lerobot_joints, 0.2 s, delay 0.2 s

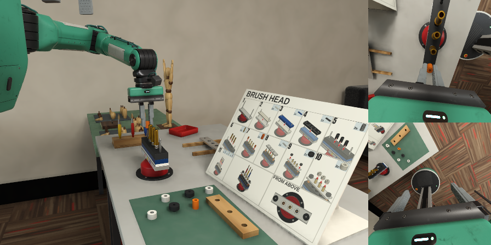R joints 98 38 -59 123 -63 115 -87, 396 -151 453, 0 0 -100, 0 -100 0, 110. L joints 84 80 -99 130 80 -75 -17, 414 359 148, 3 -6 -100, -92 -38 0, 15. Torso joints 686. Base. Camera 573 -592 381, -4 97 -24, 100 4 -1
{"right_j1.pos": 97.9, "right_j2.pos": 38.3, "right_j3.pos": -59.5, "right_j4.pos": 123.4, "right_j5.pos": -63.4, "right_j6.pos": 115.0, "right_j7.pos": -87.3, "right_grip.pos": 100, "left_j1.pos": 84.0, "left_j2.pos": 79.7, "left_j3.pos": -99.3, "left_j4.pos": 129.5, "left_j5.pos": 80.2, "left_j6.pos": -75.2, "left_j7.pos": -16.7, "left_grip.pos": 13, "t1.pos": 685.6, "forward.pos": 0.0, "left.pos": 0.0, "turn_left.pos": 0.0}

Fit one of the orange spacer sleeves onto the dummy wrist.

{"right_j1.pos": 97.9, "right_j2.pos": 38.3, "right_j3.pos": -59.5, "right_j4.pos": 123.3, "right_j5.pos": -63.4, "right_j6.pos": 115.0, "right_j7.pos": -87.3, "right_grip.pos": 100, "left_j1.pos": 85.4, "left_j2.pos": 76.4, "left_j3.pos": -104.0, "left_j4.pos": 128.4, "left_j5.pos": 77.0, "left_j6.pos": -76.3, "left_j7.pos": -13.7, "left_grip.pos": 0, "t1.pos": 685.5, "forward.pos": 0.0, "left.pos": -0.2, "turn_left.pos": 0.0}
